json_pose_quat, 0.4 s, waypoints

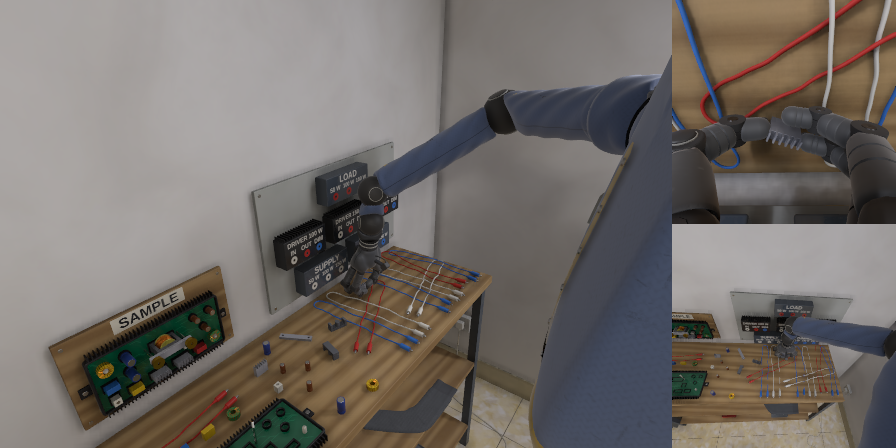R 788 -364 12, 18 -4 -98, 14 99 -1, 20, tips 0 -26 159, 15 7 159, -15 27 160. Base. Camera 113 538 750, 60 -70 -40, -77 -63 -6
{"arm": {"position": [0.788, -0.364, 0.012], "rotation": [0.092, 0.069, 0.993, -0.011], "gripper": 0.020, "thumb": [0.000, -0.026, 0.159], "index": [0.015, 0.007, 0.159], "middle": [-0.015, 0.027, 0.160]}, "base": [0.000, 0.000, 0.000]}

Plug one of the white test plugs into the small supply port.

{"arm": {"position": [0.781, -0.363, 0.027], "rotation": [0.090, 0.074, 0.993, -0.007], "gripper": 0.003, "thumb": [0.000, -0.021, 0.157], "index": [0.015, 0.005, 0.159], "middle": [-0.015, 0.022, 0.159]}}
